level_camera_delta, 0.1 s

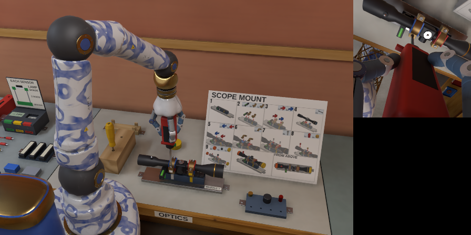R -43 680 883, 1 100 -1, 95 -1 -31, 42, tips 0 -25 146, 26 17 146, -25 17 146. Base. Camera 915, -2 57 82, 100 3 0

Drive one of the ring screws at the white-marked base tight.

R500503500500500500485t500516493i463485478m537486478 B500500500
